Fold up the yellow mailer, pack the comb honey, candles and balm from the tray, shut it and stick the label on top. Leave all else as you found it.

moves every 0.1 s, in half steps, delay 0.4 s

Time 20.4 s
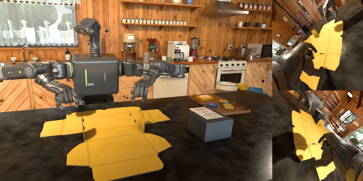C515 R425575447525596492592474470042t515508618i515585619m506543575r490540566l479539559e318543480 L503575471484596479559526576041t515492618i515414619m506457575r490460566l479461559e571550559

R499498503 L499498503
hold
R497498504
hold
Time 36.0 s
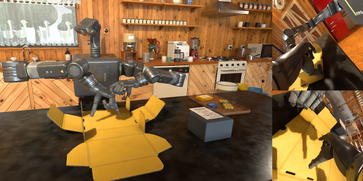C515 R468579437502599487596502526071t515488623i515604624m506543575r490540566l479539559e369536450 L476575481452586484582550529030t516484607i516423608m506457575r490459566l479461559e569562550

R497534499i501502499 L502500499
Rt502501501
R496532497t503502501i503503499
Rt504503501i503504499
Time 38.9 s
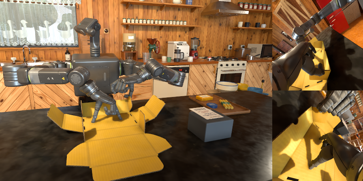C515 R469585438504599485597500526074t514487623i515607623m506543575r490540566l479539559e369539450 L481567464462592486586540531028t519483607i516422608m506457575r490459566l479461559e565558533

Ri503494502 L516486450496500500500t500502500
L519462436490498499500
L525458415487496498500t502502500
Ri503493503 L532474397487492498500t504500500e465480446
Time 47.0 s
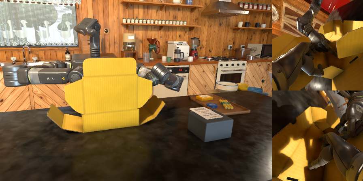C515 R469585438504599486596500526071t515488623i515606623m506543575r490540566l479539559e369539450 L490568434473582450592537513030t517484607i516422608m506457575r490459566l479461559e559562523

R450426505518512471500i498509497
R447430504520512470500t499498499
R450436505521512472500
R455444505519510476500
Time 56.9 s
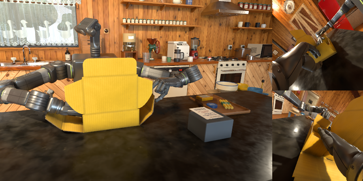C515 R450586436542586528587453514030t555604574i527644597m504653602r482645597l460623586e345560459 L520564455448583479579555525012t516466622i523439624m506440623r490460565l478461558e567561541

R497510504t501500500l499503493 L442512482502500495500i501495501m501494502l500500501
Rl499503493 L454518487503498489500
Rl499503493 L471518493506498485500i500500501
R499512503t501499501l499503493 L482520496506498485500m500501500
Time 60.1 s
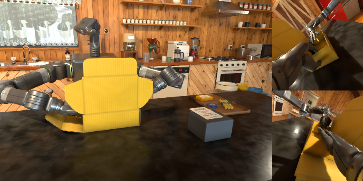C515 R449585437541586531587453513030t555604575i527644597m504653602r482645597l460623585e346560459 L498575448467593487589536530014t516465622i523436625m506435624r490459558l479460553e562559528

L504548503513498486500
L504548503513498486500
L504550503514500488500
L504550503515500489500
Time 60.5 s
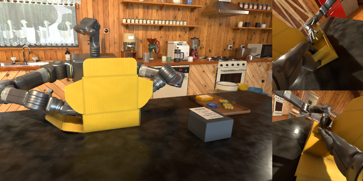C515 R449585437541586531587453513030t555604575i527644597m504653602r482645597l460622585e346560459 L498576448473595487591530530013t516464622i523437625m506436624r490456557l478459551e562558527

Lt500493499l500499499
R503500498
Lm500502500r500501500
Rl500500501
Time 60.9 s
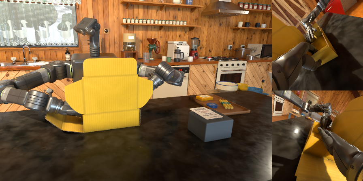C515 R449585437541586531587453513030t555604575i527644597m504653602r482645597l460622585e346560459 L498576447482598489593521531009t516464622i523440624m506439623r490456556l478459551e561555524

Rt501500500 L505540504509500504500t500493498m500501500
L505524504507500512500t500495498i500501500
Rt501500499 L505508504504500523500t500497499i501500500m500499500
L505494504501498530500t500498499i500499500
Rt501500500 L505486504496498530500t500498500m500499501l501501501
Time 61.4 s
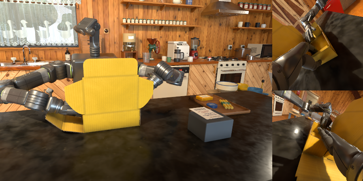C515 R449585437541586530588453513030t555604575i527644597m504653602r482645597l460623585e346560459 L498576447483598490593519531008t516464623i523441624m506441623r490456556l478458550e561555524

Rt499500500l500501499 L504486503t501496499i500502500m500501500
Rt498500500 L502488503499500510500t501492498i500505499m500504499
L499494503t501493498
Rt499500501 Lt501493498m500505498
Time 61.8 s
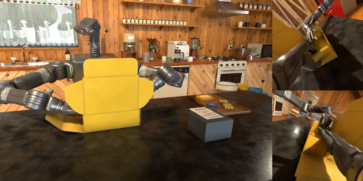C515 R449585436541586530588453513030t557604574i527644597m504653602r482645597l460622586e346560459 L498576448473596489591529530012t515466623i523439624m506439624r490457557l478458550e561558526

Lt501496499i499502499m500502499
Rt500500501l499500499 Lt500498500i500501500m500501500
Lt500499500m499500500r500501501l500500501
Rt499501500 L497500504t500499500i500500501r500501503l501501502
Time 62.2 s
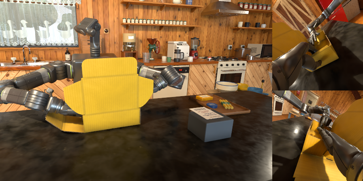C515 R450585436541586530588453513030t556604574i527644597m504653602r482645597l460623585e345559459 L498574448465593488588538530010t515465623i524440625m506439624r490457556l478459551e562560528

Rt501500499l500500501 Lt501500500r500501504l501501503
Rt499501499 Lm501500500r500501504l501501503
Rl501499501 Lt501500500i500500499r500501503l500501503
Rt499500500l501498502 Lr500501502
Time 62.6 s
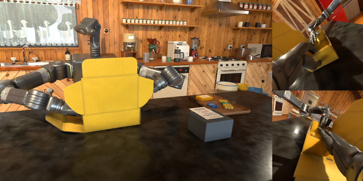C515 R450585436541586530588453513030t556604575i527644597m504653602r482645597l460623585e346559459 L498574448464593488588538530012t515466624i524440625m506439625r490458556l478459551e562560528

Rt501499500 Lr500500502l500500502
Rt501499500l500500499 Lt500499500i500501500m499500500r500500502
Rl500501499
Rt499500500 Ll501500501
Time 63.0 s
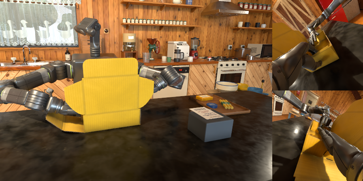C515 R450585436541586530588453513029t555604574i527644597m504653602r482645597l460623585e345559459 L498574448464593488588538530015t516468624i523439626m507438625r490459561l479460555e562560528

Rt500500501 Lt500496499i500503499m500502499
L501498502497500504500t501486496i499507498m500507497r500500499
L501498502497500506500t502477492i498512496m500511495r500500497l500500498
Lt503473488i498513495m499513494e502500503
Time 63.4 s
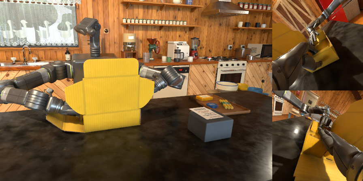C515 R450585436541586530588453513030t555604574i527644597m504653602r482645597l460622585e346559459 L498574448464593488588538530017t516469625i524438626m506437625r490459564l478460557e562560528

Lt502477490i498511496r500500497l500500498
Li498512496m499511495r500500497l501499498
Lm500511495l501499498
Rl500500499 Lt503479491r500499497l500499498
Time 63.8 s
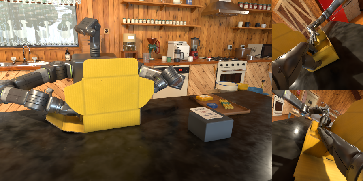C515 R450585436541586530588453513030t556604575i527644597m504653602r482645597l460623585e346559459 L498574448463592487587540530008t516464623i523441625m506440624r490459563l479460557e562561529

Ll500500498
hold
Rl500499501 Lr499499498l500499498
Rl500499501
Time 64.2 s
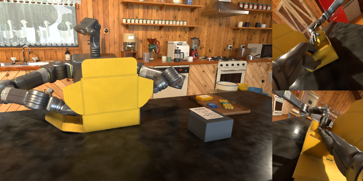C515 R450585436541586530588453513030t556604575i527644597m504653602r482645597l460623585e345559459 L498574448462592487587540530005t515462623i523443625m506442624r490459559l479460554e562560529

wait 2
L498502501500500500500t502480492i498510496m500510496r500499500
L498506501501500497500t502481492m500509496
L498510501502500495500t502482493i498509496
L499512503t502483493m499508496
Rl500501500 L499514503501500497500i499508497
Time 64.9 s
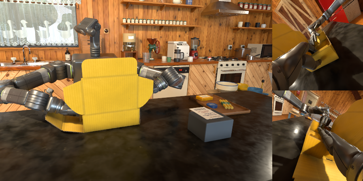C515 R450585436541586530588453513030t556604575i527644597m504653602r482645597l460622585e345559459 L498574448462592487587540530005t516462623i523443625m506442624r490458556l478458551e562560529

L501518502t502484494
Rl500500501 L501524502503500496500
Rl500501500 L501528502504500495500t502485494
Rl500501499 L501532502505500493500i499508497m499507497
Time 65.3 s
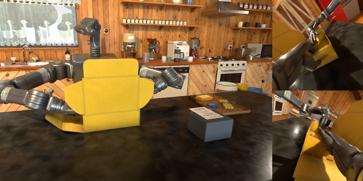C515 R450585436541586530588453513030t556604575i527644597m504653602r482645597l460622585e345559459 L498576448464592487587538530005t516462623i523443624m507442624r490457556l478458551e562560529

Rl501498502 L500536500507500492500
R501502502l500500499 L498538501510500490500
Rl500498502 L498540501511500487500
Rl499503496 L498542501513500486500
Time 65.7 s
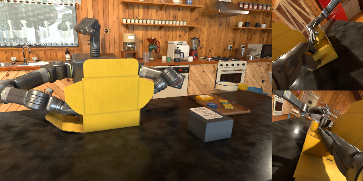C515 R449585437541586530588453513030t556604575i527644597m504653602r482645597l460623585e346560459 L499576448465593486588537530005t516461622i524442625m506441624r490457556l478458551e562560529

Rt500500499 L498544501513500486500
Rl499504494 L498544501515502485500
L498546501515502485500
Rt499501500l499502496 L498546501514502488500
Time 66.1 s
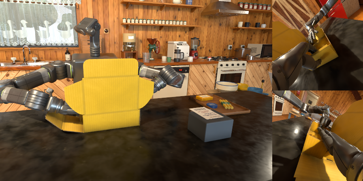C515 R449585437541586530588453513030t556604575i527644597m504653602r482645597l461620589e346560459 L499576448471595486590532531005t516461622i524442625m506441624r490457556l478458551e562559528

Rl499502495
Rt500501500
Rt501500500l500502495 L499546503513502495500
Rl500502495
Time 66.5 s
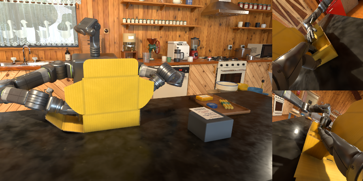C515 R449585437541586530588453513030t555604574i527644597m504653602r482645597l460622586e346560459 L499576448478597487592525532005t517460622i524441625m506440624r490458555l478458551e562556526

Rl500502495
Rl500502494 L499544503
R500502500503500501500t501499500l499502494 L499532503
R499502503505500502500t500500501l499502495 L499520503513502495500
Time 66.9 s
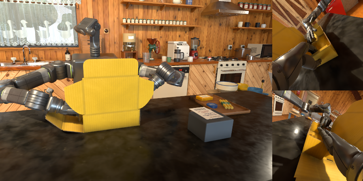C515 R449585437541586530588453513030t556604574i527644597m504653602r482645597l460623585e346560459 L499576448479597488592524532005t517460622i524441625m506440624r490458554l478458551e562556526

R498502505507498501500l499501497 L498510501511502496500
R499504507508498502500 L497502502509502500500
R498504508511500503500l500499501 L497500502
R497504511512500505500l500500502
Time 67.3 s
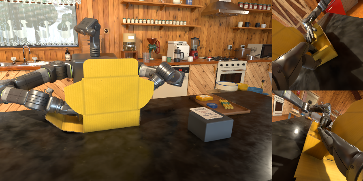C515 R449585437541586531588453512030t556604574i527644597m504653602r482645597l460625580e346560459 L499576448479597489592524532005t517460622i524441625m506440624r490458554l478458551e561556526

R495506512514500504500l501499503 Lt501484494i498509497m500508497
R495506512511500503500l501499503
R498506508510500501500
Rl500499502
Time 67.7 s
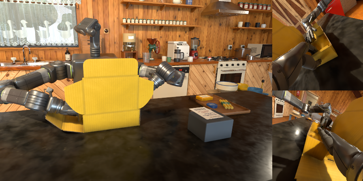C515 R449584438540585535588454511030t556604575i527644597m504653602r482645597l459626579e346560459 L499576448479597492592522532005t516461622i524442625m506441624r490457555l478458551e561556524

R499508503505500502500l500499502
Rl500499502
Rl500498502
R498500501500500500500
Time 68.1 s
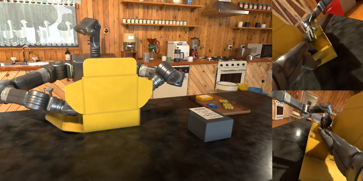C515 R449584439539584538589454509030t556604575i527644597m504653602r482645597l460625582e345560459 L498576448479598492592522532005t516461623i524442625m506441624r490457556l478458551e561555524

R497490499491500496500l500499502
R495486498483500494500l499500500
R488488500477500492500l500499501
R489500501481500495500
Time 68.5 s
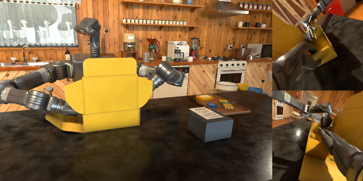C515 R449584439539584538589455509030t556604575i527644597m504653602r482645597l460623584e345560459 L498576448479598493592522532004t516461623i524442625m506441624r490457556l478458551e561555524

R492512502488500495500
R498518501l500501500 Lt502483493
R503514496
R506512494501500502500e509500492
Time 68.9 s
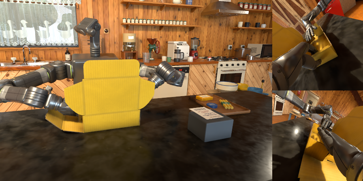C515 R447583439542586527587453515030t556604575i527644597m504653602r482645597l460622585e343559460 L498576448479598493592522532004t516461623i524442625m506441624r490457556l478458551e561555524

R508514493503500501500l500501499e513500490 Le502494499
R510514494503500501500l500501498
R511512496503500501500l501500500
R508514498506500503500l500499501
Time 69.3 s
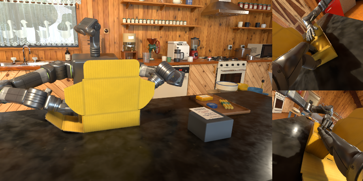C515 R447585438543587525586452516030t556604575i527644597m504653602r482645597l460623585e342560461 L498576448479598493592522532004t516461623i524442625m506441624r490457556l478458551e561555524

R503514501514500504500l500500499
R499514503515500503500l499501498
hold
Rt500500499
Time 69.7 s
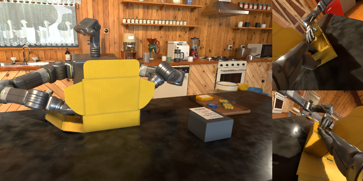C515 R449585437543587525587453516030t556604575i527644597m504653602r482645597l461622586e344560460 L498576448479598493592522532004t516461623i524442625m506441624r490457556l478458551e561554524

hold
R500516500l499502496
Rt501500500l499502496
Rt502500500l499502495
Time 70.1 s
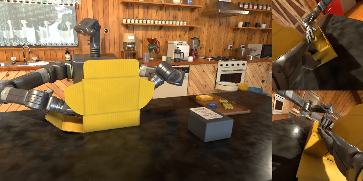C515 R449585437542586528587453514030t556604575i527644597m504653602r482645597l461621588e344560459 L498576448479598493592522532004t516461623i524442625m506441624r490457556l478458551e561554524

R500516500505500502500t501500501l499503494 Lt503482493
R502512495495500498500t498500501l499503494
R504508491484500495500l500502496
R504508491485498494500t498501501
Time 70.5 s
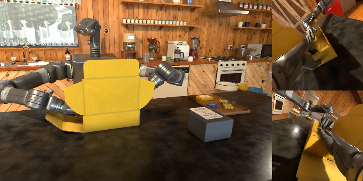C515 R449585437542586528587453514030t557604574i527644597m504653602r482645597l460622587e344560459 L498576448479598493592522532004t516461623i524442625m506441624r490457556l478458551e561554524

R503508494493498495500l500499501
R502510495l500498504
R503512496503500501500t501500500l501498505
R501514502511500503500t500499500
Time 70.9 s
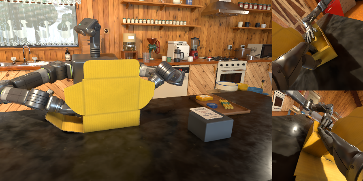C515 R450586436544588521586453518030t555604574i527644597m504653602r482645597l459625580e344560460 L498576448479598493592522532004t517461623i524442625m506441624r490457556l478458551e561554524

R500514504514500504500t501500500
R497514504513500502500t494502500
R499514503t497501500 L500502500
Rt493502500
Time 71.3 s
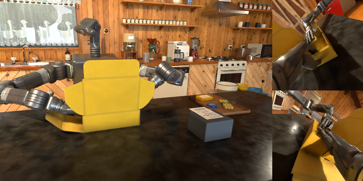C515 R450586435544587520586452519030t557604574i527644597m504653602r482645597l460624584e345561459 L498576448480598493592522532004t517461623i524442625m506441625r490457556l478458551e561554524

R501514502505500502500t502499500l499500500
Rt498500500
R499514503t503499500
Rt502499500
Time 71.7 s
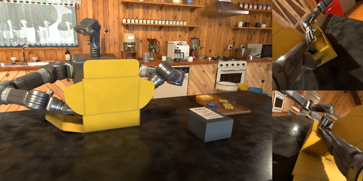C515 R450586435543587524586452517029t554604574i527644597m504653602r482645597l460623585e345561459 L498576448479598493592522532004t517461623i524442625m506441625r490457556l478458551e561554524

hold
R501516506
R507518508507500501500t503499501l501499500
R510520510508500502500t504499501
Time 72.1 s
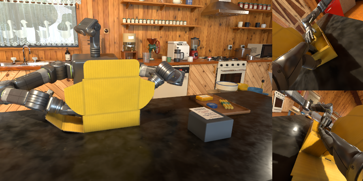C515 R450586435543587524587453517029t553605574i527644597m504653602r482645597l460623585e345561459 L498576448479598493592522532004t517461623i524442625m506441625r490457556l478458551e561554524

R511520512510500501500t501500500
R511520512510500501500l500499501
R510520513510500501500t499500500l500500501
R509520511511500503500
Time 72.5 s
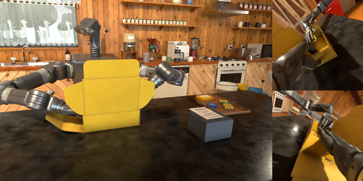C515 R451586435543587525587453516030t556604574i527644597m504653602r482645597l460622585e346561459 L498576448479598493592522532004t517461623i524442625m506441625r490457556l478458551e561554524

R506520510l500499501
Rl500501500
R501520506507500501500t499500500l500501500
Rt501500500l500501499e503504501
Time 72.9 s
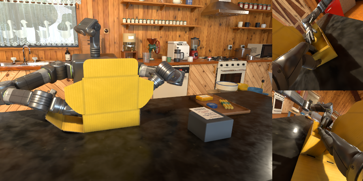C515 R453586437542587527587453515029t555604574i527644597m504653602r482645597l460622585e347561458 L498576448479598493592522532004t517461623i524442625m506441625r490457556l478458551e561554524

Lt503482492i498508497
hold
hold
R497518504l499501498
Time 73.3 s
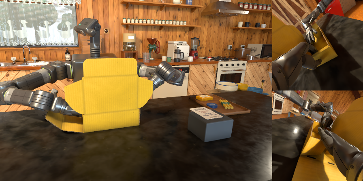C515 R454586438542586528587453514029t554604574i527644597m504653602r482645597l460623585e348561458 L498576448479598493592522532004t517461623i524442625m506441625r490457556l478458551e561554524

R495516503 Lt503484494i499507498m499507498
R495514503l499502497 Lt503485494i499506498m499506498
R495512503 L500504500t502486494
L500508500
